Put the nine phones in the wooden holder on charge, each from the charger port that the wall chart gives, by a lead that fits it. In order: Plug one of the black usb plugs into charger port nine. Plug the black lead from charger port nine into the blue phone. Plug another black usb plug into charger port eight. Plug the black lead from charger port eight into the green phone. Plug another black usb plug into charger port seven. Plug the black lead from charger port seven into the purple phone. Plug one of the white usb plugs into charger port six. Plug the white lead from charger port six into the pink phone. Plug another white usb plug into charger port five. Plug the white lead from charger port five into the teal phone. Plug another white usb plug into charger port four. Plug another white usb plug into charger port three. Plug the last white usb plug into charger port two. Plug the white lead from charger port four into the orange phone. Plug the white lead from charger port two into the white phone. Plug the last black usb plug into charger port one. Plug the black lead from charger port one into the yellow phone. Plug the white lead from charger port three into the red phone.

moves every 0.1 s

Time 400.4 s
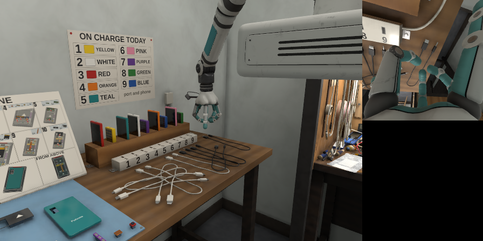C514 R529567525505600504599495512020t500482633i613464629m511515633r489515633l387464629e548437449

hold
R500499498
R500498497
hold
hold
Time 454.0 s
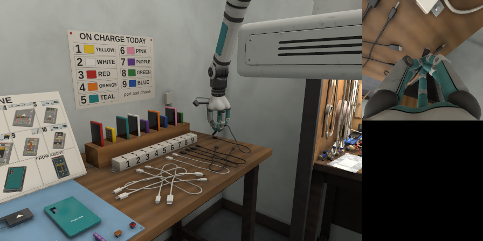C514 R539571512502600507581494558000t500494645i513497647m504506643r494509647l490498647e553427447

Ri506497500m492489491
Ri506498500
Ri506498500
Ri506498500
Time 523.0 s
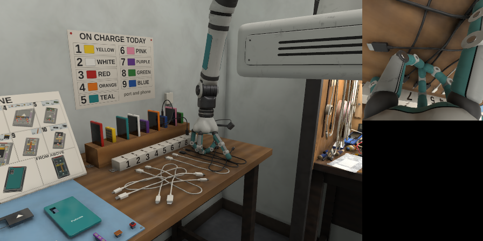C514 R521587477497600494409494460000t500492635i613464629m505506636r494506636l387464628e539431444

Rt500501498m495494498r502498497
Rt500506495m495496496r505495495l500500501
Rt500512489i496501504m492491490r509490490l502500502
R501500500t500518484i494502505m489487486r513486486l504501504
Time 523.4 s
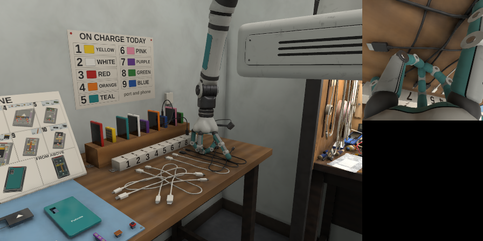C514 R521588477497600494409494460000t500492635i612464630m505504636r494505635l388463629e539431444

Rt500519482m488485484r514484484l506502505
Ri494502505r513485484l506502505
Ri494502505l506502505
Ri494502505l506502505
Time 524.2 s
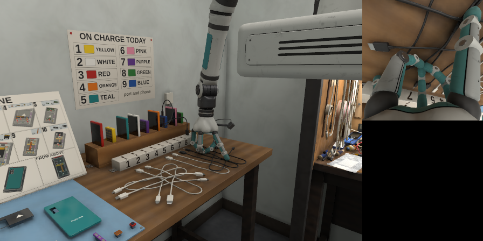C514 R521587477497600494409495460000t500492635i605466636m505504636r494504635l391465632e539431444

R500500499
R500495499l506502505
R500488499l506502505
R501478499l506502505
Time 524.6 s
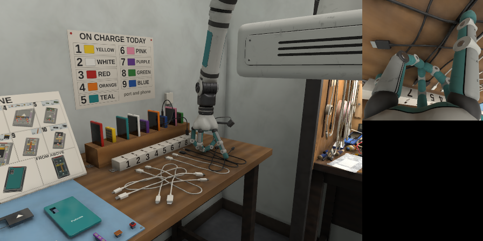C514 R521584477497600494409495460000t500492635i600468640m505504636r494504635l396467637e539429443

R501472499l506502504
R501478500l506502504
R500488500l506502504
Rl506502504
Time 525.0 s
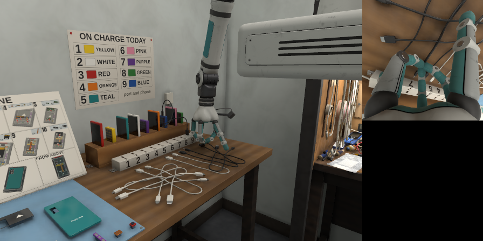C514 R521577477497600494409494460000t500492635i600468640m505504636r494504635l402469641e541422441

R500498499
R501499499
Rl501500500
R502499500500501500500
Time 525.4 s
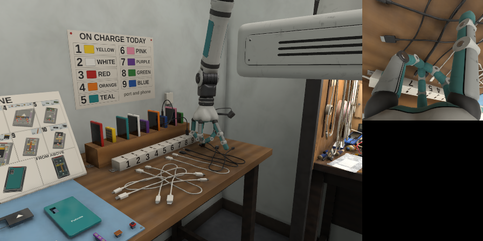C514 R521576477497600494409494460000t500492635i600468640m505504636r494504635l407470644e541422441

R507500501501508500500
R512501503501515500500l502500501
R515502504500518500500l503501501
R515502504500519500500
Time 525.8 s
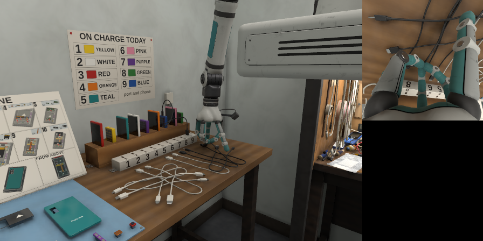C514 R526577478496600495402495480000t500492635i600468640m505504636r494504635l409470644e543422442

R515502503500519499500l502501501
R515502503501519499500l502501501
R515502504501519500500
R515502504500519500500
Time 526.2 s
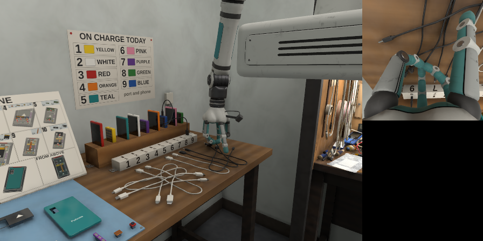C514 R532578480495600497400495509000t500492635i600468640m505504636r494504635l411471645e547422443

R515502503500518500500
R515503503500518500500
R515503503500519500500
R514503503500519500500
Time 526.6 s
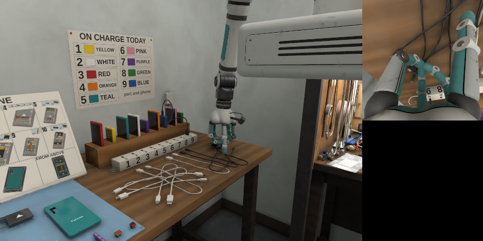C514 R538580482494600498407495536000t500492635i600468640m505503636r494504635l411471645e551423445

R514505503500519501500
R512508503500518501500
R509513502500512500500
R505516500501506500500
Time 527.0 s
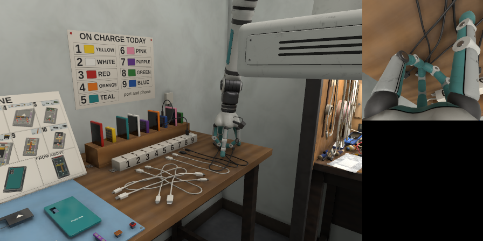C514 R542584483493600499416495554000t500492635i600468640m505503636r494504635l411471645e555426447

R502511499
hold
hold
R502504500497500502500
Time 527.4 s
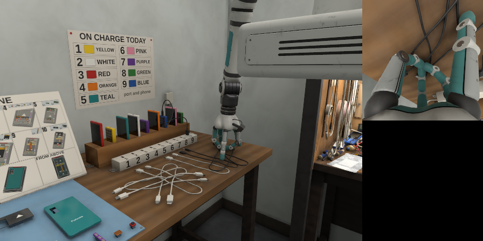C514 R542586483495600502417495556000t500492635i600468640m505503636r495504635l408472644e554427448

hold
hold
R501499500500500500500
hold
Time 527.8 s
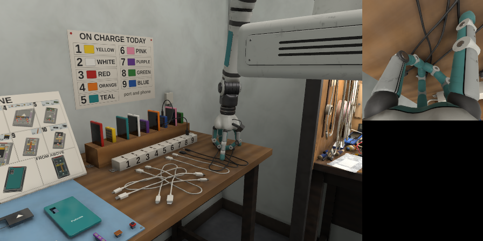C514 R542585483497600504417495556000t500492635i600468640m505503636r495504635l410472645e553427447

hold
hold
hold
hold
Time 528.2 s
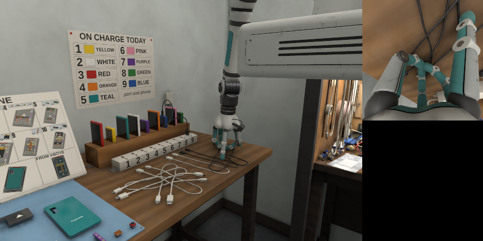C514 R543585484496600503417495556000t500492635i600468640m505503636r495504635l410472645e554427447

R500499499500500500500
hold
hold
hold
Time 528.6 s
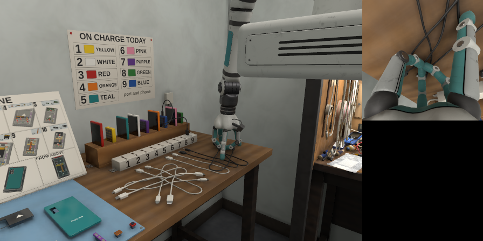C514 R542585483497600503417495556000t500492635i600468640m505503636r495504635l410472645e553427447

Rm487486484
Rt500514485i502499498m490490487r510490487l497498498
Rt500502493i506498495m499502496r502500495l491496495
Rt500492497i509497493m504509497r495510500l485494491
Rt500490499i510497492m506511499r494512501l482494487
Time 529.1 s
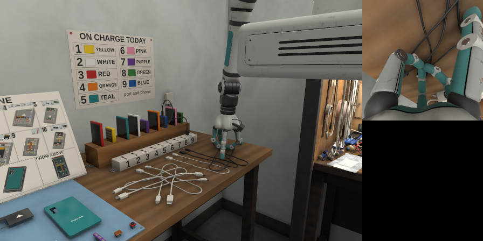C514 R542585483496600503417495556006t500489631i606466635m507507633r493508633l399467639e553427447

R501499500t500489501i509497492m506512499r495510499l486495490
Rt500495501m503506499r498504498l490497492
Rm501502499
Rt500501500
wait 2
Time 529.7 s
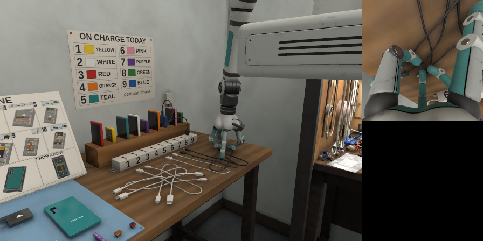C514 R543585484496600503417495556021t500482632i610465632m511515632r489515632l387463629e554427447

R501488499497500503500
R501475498
R501463498499500502500
R500459498
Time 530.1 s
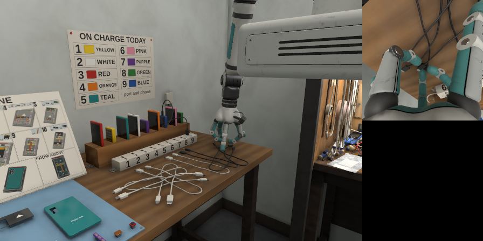C514 R543576483493600500417494556021t500482632i610465632m511515632r489515632l387463629e556420445

R500471499
R500489499
R500499499499500500500
hold
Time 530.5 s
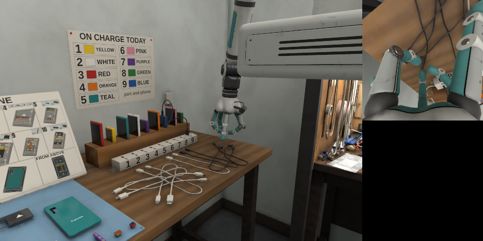C514 R543569483493600500417494556021t500482632i610465632m511515632r489515632l387463629e556414442

hold
hold
hold
R499485502501494499500
R498473507501489498500
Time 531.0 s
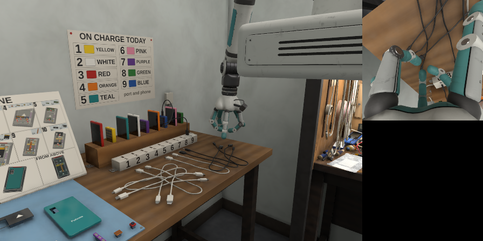C514 R542565484494600500414495551021t500482632i610465632m511515632r489515632l387463629e556413441

R495476516501487497500
R494490522501488496500
R495506519501490496500
R497516510500493497500
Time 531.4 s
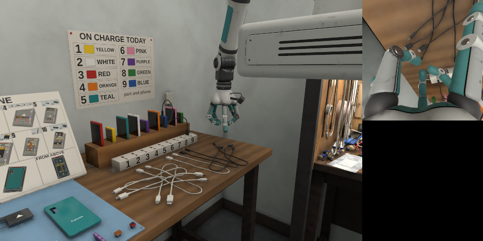C514 R540564492499600500407499537021t500482632i610465632m511515632r489515632l387463629e554412440

R499513502
R500504500500499500500
R501499499
hold
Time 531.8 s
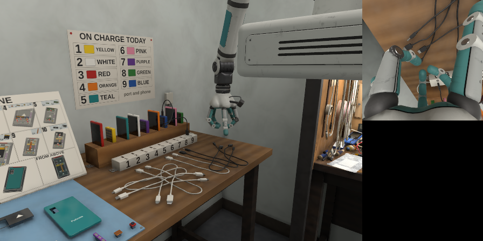C514 R540566492500600500406500535021t500482632i610465632m511515632r489515632l387463629e554416442

hold
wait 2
R500510499t500497500m501502500r498502500
R500521499500501500500
R500526499
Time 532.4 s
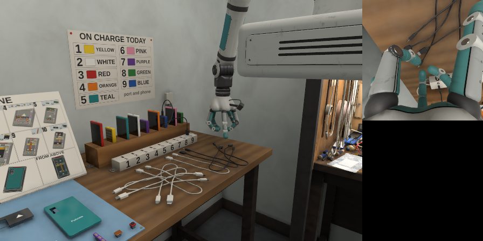C514 R540571492500600500407500535024t500480633i610465632m511516632r488516632l387463629e553419444

R501525499501501500500
R501525499501501500500
R501524499
R500520500
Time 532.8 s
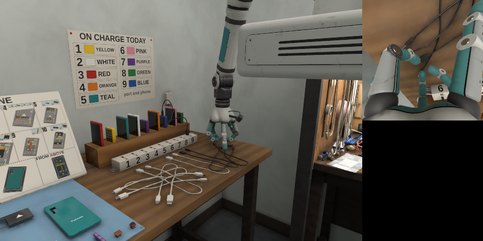C514 R540582492500600500407500537026t500479633i610465632m512517632r487517632l387463629e552428447

R500516499
R500511499
R501506499
R501502499
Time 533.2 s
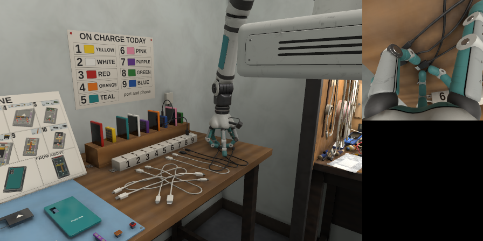C514 R540587492500600500407500537026t500479633i610465632m512517632r487517632l387463629e552433449

hold
R500499499
hold
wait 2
Rt500504500i503499497m499497500r502498500
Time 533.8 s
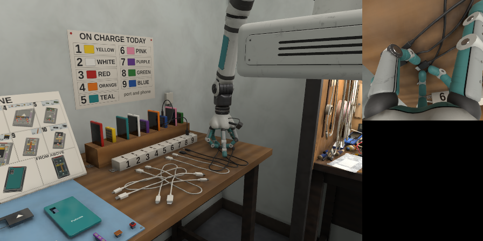C514 R540587492500600500407500537026t500479633i610465632m512517632r487517632l387463629e552433449

Rt500505500m498496500r503497500
Rt500505500r503497500
Rt500505500m497496500r503496500
Rt500505500m497496500r503496500
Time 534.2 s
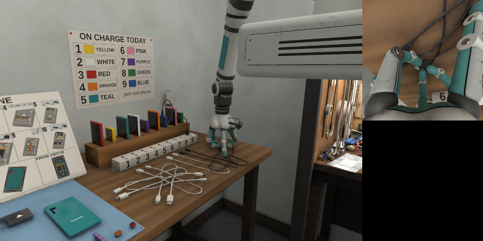C514 R540587492500600500407500537017t500484633i610464632m510514632r490514632l387463629e552433449

Rt500499500m500501500r503496500
Rt500503498i502499498m499498498r501498498l501500501
Rt500505497i500499500m497496497r503496497l503501503
Rt500507496i496501503m497495497r503496496l506502506
